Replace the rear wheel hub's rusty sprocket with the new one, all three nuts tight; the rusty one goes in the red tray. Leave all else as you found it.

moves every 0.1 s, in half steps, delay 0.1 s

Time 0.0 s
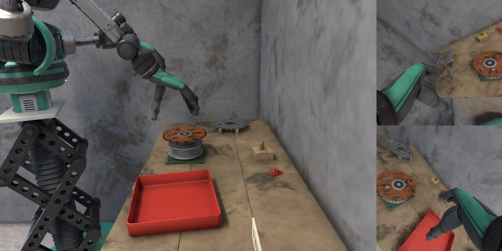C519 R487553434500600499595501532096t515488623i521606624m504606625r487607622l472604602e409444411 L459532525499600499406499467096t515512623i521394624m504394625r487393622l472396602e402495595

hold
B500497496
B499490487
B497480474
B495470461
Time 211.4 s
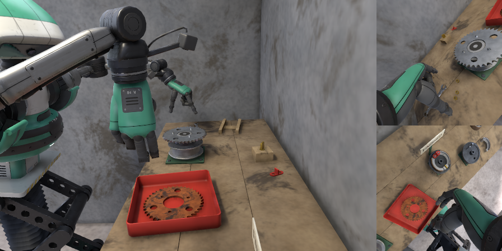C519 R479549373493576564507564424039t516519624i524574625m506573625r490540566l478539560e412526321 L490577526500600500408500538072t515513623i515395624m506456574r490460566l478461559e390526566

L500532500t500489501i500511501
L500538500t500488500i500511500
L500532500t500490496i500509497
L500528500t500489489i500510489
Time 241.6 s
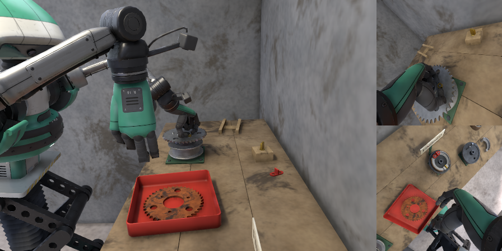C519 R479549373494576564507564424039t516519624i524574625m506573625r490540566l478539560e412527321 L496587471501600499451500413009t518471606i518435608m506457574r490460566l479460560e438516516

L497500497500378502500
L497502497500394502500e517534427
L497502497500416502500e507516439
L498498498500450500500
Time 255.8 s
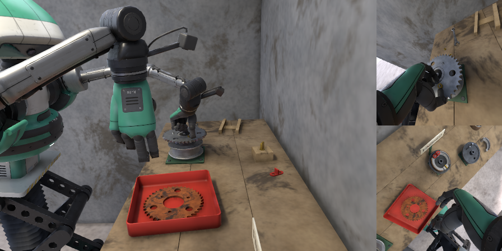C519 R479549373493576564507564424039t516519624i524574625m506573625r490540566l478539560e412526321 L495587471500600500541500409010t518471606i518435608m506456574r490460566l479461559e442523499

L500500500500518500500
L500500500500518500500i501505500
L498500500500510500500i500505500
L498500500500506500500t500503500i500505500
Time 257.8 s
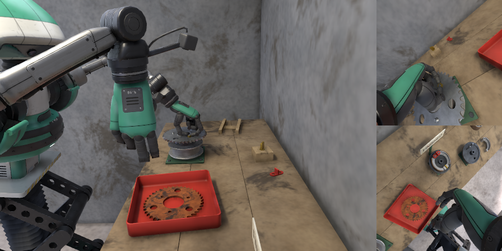C519 R479549374493576564506564424039t516519624i524574625m506573625r490540566l478539560e412527321 L497587472500600501403500524000t516465606i526444608m507456567r490459560l479460554e423514542

L499502496498586500500t503489494i495513492r500499499e489524523
L500502498498580500500t505489494i496514491m500500499
L502502500500580500500e505566513
L502502500498584500500t504486493i503516489m500500499r499500499l500499499e515596505
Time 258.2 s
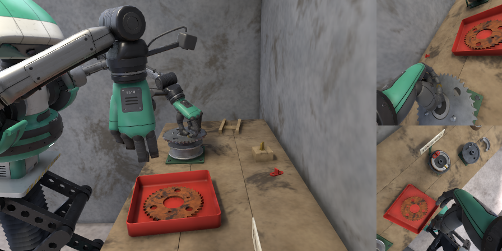C519 R479549373494576564507565424039t516519624i524574625m506573625r490540566l478539560e412526321 L497587471500600501433500574001t517466606i518443609m507456566r490458559l479460553e422521546

L502502500498582500500e521590491
L500502500498576500500t502485491i503517488m500499498r500500499
L500502500500570500500
L500502500500570502500t503484491r500499499l500500499
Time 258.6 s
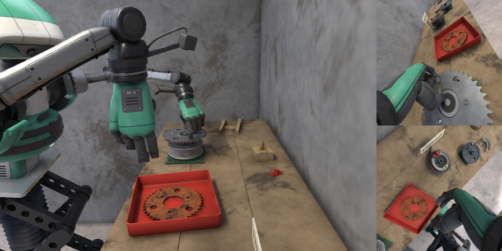C519 R479549373494576564507564424039t516519624i524574625m506573625r490540566l478539560e412527321 L497587471501600500480500598002t518466606i519443609m507455564r490458558l478459552e426535542

L502502500500568502500t503483490i503518487
L502502500500562500500
L502502500500554500500t503482489i504519486m500500499r500500499e530500450
L502502500500548500500
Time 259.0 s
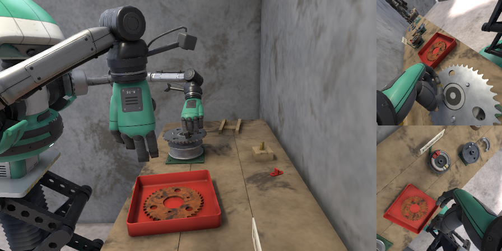C519 R479549373494576564507564424039t516519624i524574625m506573625r490540566l478539560e412527321 L496587471501600500523500597002t518466606i518443609m507455564r490457557l478459552e433537533

L502500500500544502500
L502500500500540502500
L502500500500534502500
L500500500502526500500
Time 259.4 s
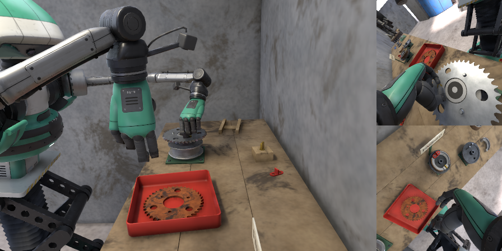C519 R479549373494576564507564424039t516519624i524574625m506573625r490540566l478539560e412526321 L496587471500600499547501588002t519466606i518443609m507455563r490458557l478459552e436537526

L500500500502518500500
hold
hold
L502500500500496500500t501485491i503516489r500499499
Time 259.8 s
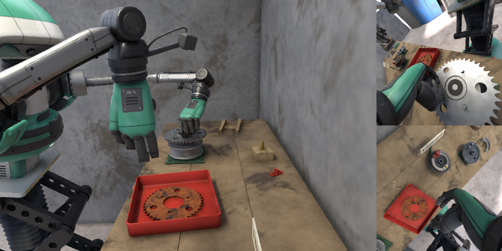C519 R479549373493576564507564424039t516519624i524574625m506573625r490540566l478539560e412526321 L496587471500600500557500582002t519466606i518443609m507455563r490458557l478459552e438537522

L502500500500492500500t500494497i501507496r500500499
L502500500500492500500t500501500i499500500r500501500
L500500500500492502500i499499500r500501500
Lt500502500i500498500
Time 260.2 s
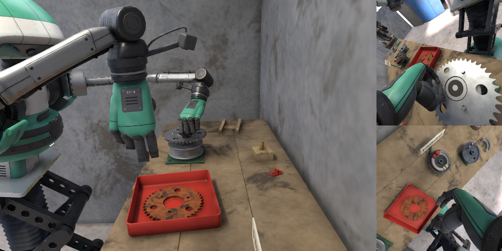C519 R479549373494576564507564424039t516519624i524574625m506573625r490540566l478539560e412526321 L496587471500600500552500585003t519467606i518443609m507455563r490458557l478459551e438537523

L500500502500496500500t500503500i500497500
L500496500t500506501i499493500m500500501r500500501l500500501
L500494500t499505500i499493499m500501505r500501502
Lt499502500m500502507r500501506l501502505
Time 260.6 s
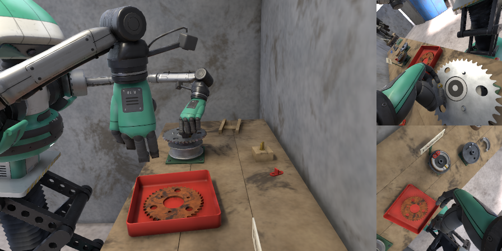C519 R479549373493576564507564424039t516519624i524574625m506573625r490540566l478539560e412526321 L497587471500600500551500586011t519472607i518436609m507456565r490458557l478459552e438537523

Lm500501507r500501504l500501504
Lm500500506l500501502
Lr500500502l500500502
hold
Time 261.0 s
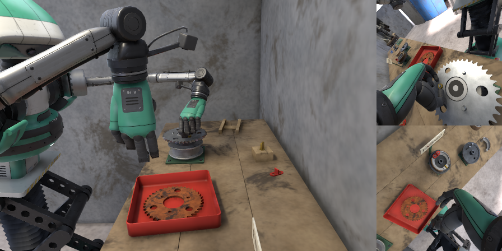C519 R479549373493576564507564424039t516519624i524574625m506573625r490540566l478539560e412526321 L497587471500600500551500586012t518472607i517434608m507457573r490459562l478460556e438537523

L498490500r500500502
L498472502r500500502l501500502
L495466526500488500500r500500502e485480532
L491476561500464500500r500500502e463484576
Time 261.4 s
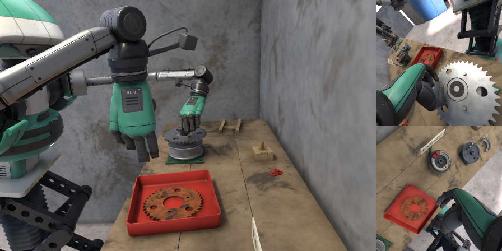C519 R479549373493576564506564424039t516519624i524574625m506573625r490540566l478539560e412526321 L497583471500600500551500586012t518472607i517434608m507456574r490459564l479460558e437536524

L485490598498442500500l500501501e435494613
L483496616498430500500e418502619
L481498625498424500500e406500611
L481500625498424500500e399498598
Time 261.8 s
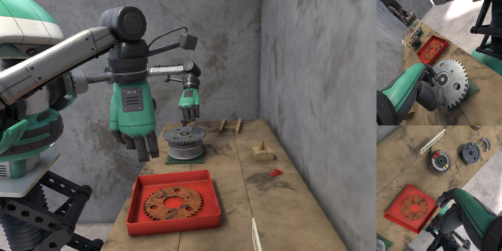C519 R479549374493576564507564424039t516519624i524574625m506573625r490540566l478539560e412526321 L493581494500600500505500600012t518472607i517434608m507456574r490459566l478461560e421534548

L480500623498424500500e399496582
L482502623500424502500
L484512620500420500500
L484536614500416500500
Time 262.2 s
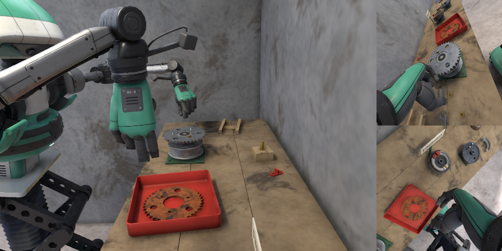C519 R479549373493576564507565424039t516519624i524574625m506573625r490540566l478539560e412526321 L490582519500600500453500588012t518472607i517434608m507456574r490459566l478461560e401534563

L486564587498422500500
L494590546498436500500
L499594515500454500500
L500578502500468500500
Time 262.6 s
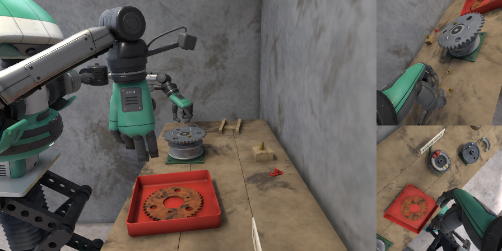C519 R479549373494576564507564424039t516519624i524574625m506573625r490540566l478539560e412526321 L488598531500600499418500558012t518472607i517434608m507456574r490459566l478461560e389537567

L500556500500480500500
L500540500
L500524500
L500512500
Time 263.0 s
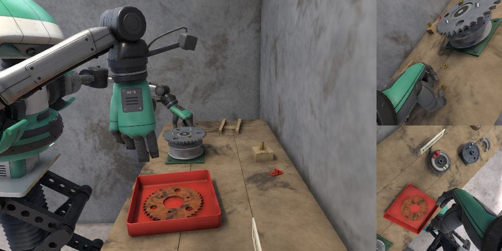C519 R479549373494576564507564424039t516519624i524574625m506573625r490540566l478539560e412526321 L488607531500600499413500550012t518472607i517434608m507456574r490459566l478461560e389539567

Le504494499
hold
hold
hold
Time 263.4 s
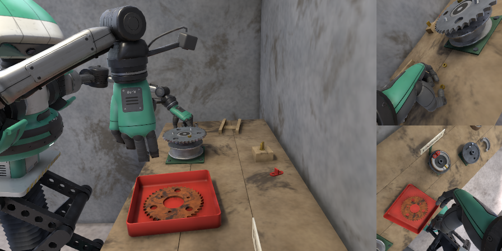C519 R479549373493576564507564424039t516519624i524574625m506573625r490540566l478539560e412526321 L488607531500600500414500550012t518472607i517434608m507456574r490459566l478461560e390538567

L498506498
L498512498
L498514500
L498510500
L498506500
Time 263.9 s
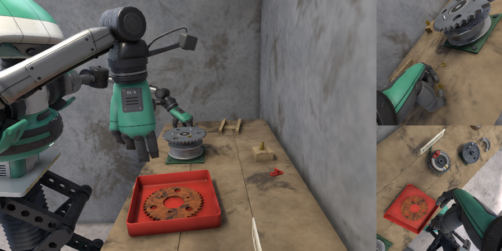C519 R479549373493576564507564424039t516519624i524574625m506573625r490540566l478539560e412526321 L487609531500600499414500550012t518472607i517434608m507456574r490459566l478461560e390539566

hold
L500500500
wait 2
L500500500
L500502502
hold
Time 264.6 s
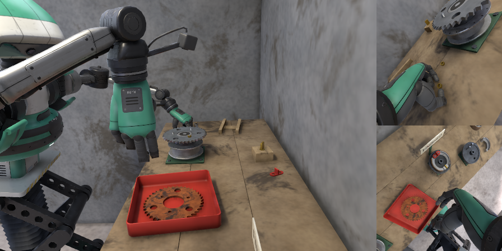C519 R479549373493576564507564424039t516519624i524574625m506573625r490540566l478539560e412526321 L487610531500600500414500550012t518472607i517434608m507456574r490459566l478461560e390539566

L500502500
Lt499499500i500501500
L500502500
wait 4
Lt500496500i500505500
hold
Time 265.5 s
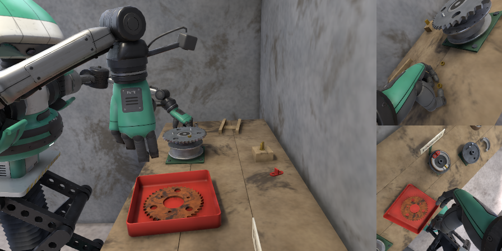C519 R479549373493576564507564424039t516519624i524574625m506573625r490540566l478539560e412526321 L487611531500600500414500550010t517471606i518436608m507456574r490459566l478461560e390539566

Lt500496500
Li500505500
Lt500498500
Lt500498500i500505500
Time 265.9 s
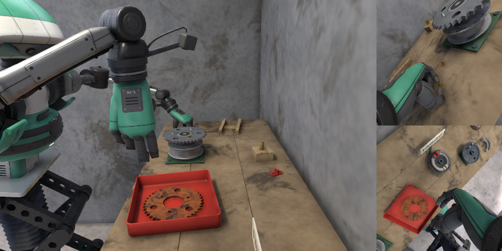C519 R479549373494576564507564424039t516519624i524574625m506573625r490540566l478539560e412526321 L487611531500600500414501550003t517467606i518441608m507456574r490459566l478461560e390539566

Lt500501499i500501499
L498504500t501498498i501502498m500500498r500500498l501499498
Lm500500497r500500497
L498500500t501496499i501503499m500500497l501500497
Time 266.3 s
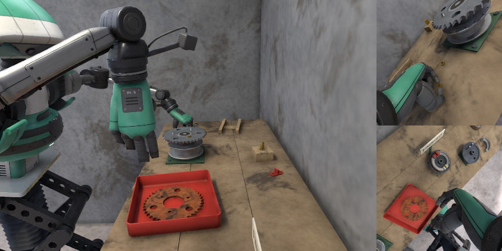C519 R479549373493576564507564424039t516519624i524574625m506573625r490540566l478539560e412526321 L487611531500600499414501550003t517467605i519442607m507456573r490459565l479461559e390539566

Lm500500497r500500497l500500497
L500502500m500500497r500500497
Li500504499m500500497r500500497l500500498
Lm500500497r500500497l500499498
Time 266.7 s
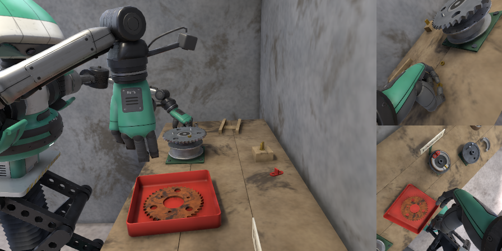C519 R479549373493576564507564424039t516519624i524574625m506573625r490540566l478539560e412526321 L487611531500600499414501550002t518466606i519442607m507456569r490459561l479461555e390539566

hold
Lm500499497r499499498l500499498
hold
hold
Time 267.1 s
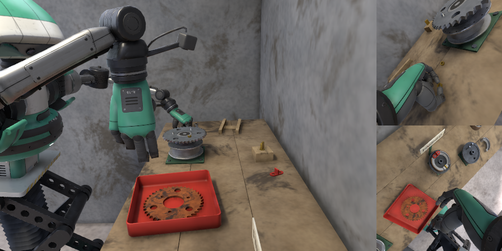C519 R479549373494576564507564424039t516519624i524574625m506573625r490540566l478539560e412526321 L487611531500600499414501550002t518466606i519442607m507455564r490459558l478459553e390539566

L500500502
L500496502
L500492502
L500486500500498500500
L500474498500486502500
